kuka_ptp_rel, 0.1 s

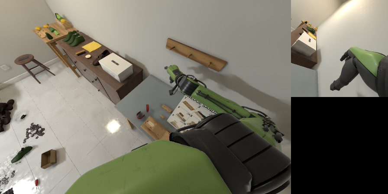R joints -16 58 129 -48 47, 493 -345 323, 52 -21 -83, 85 6 52, 58, tips 15 -3 124, 15 97 126, 6 44 75, -10 40 66. Torso joints 857. Base. Head -22 58. Camera 114 -26 797, 49 -20 -85, -38 -93 0

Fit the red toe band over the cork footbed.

PTP_REL {A1 -0.51, A2 0.57, A3 -0.87, A4 1.36, A5 0.84}
GRIP(57.8)
